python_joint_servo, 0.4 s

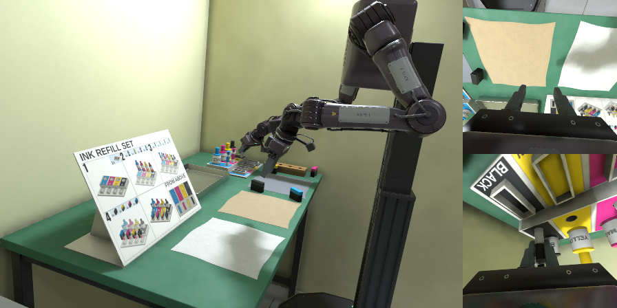R joints 8 6 0 63 18 -30 17, 586 -377 71, 60 -36 -71, 51 86 0, 16. L joints -39 14 10 127 -40 -62 39, 319 252 171, 34 -3 -94, 8 100 0, 55. Torso joints 945. Base. Camera 106 1344 499, 29 -93 -25, -94 -32 9
right.servo_j([0.132, 0.112, -0.002, 1.104, 0.322, -0.527, 0.299])
right.gripper.move(0.016)
left.servo_j([-0.675, 0.247, 0.177, 2.208, -0.701, -1.081, 0.682])
left.gripper.move(0.055)
torso.move(0.945)
base.move(0.000, 0.000, 0.000)

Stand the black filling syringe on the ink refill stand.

right.servo_j([0.149, 0.110, -0.002, 1.050, 0.317, -0.491, 0.309])
right.gripper.move(0.012)
